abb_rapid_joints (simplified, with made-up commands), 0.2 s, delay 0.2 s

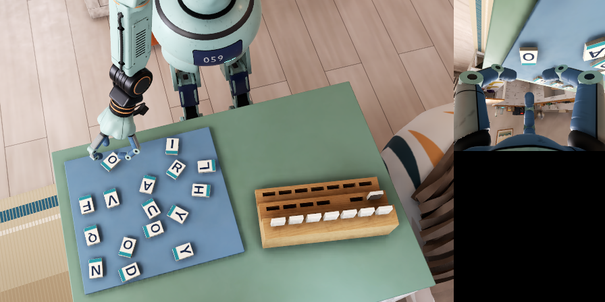R joints 42 32 131 17 -18 -62, 338 -356 65, 29 -44 -85, 96 12 27, 46, tips 0 -31 133, 27 15 133, -27 16 133. Torso joints 316. Base. Camera 939 -200 1291, -39 10 -91, 26 97 0
MoveAbsJ [41.5,32.5,130.6,17.4,-18.1,-61.8], v10, fine, tool0;
g_MoveTo 46.1;
Set_thumb [0.0,-30.9,133.0];
Set_index [27.1,15.2,132.7];
Set_middle [-27.0,15.5,133.0];
Set_torso [316.0];
Set_base [0.0,0.0,0.0];

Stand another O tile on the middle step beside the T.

MoveAbsJ [41.2,33.0,130.5,18.7,-19.0,-63.1], v30, fine, tool0;
g_MoveTo 46.4;
Set_thumb [0.0,-30.7,132.3];
Set_index [27.2,15.2,132.7];
Set_middle [-27.3,15.6,133.1];
Set_base [0.0,0.1,0.0];
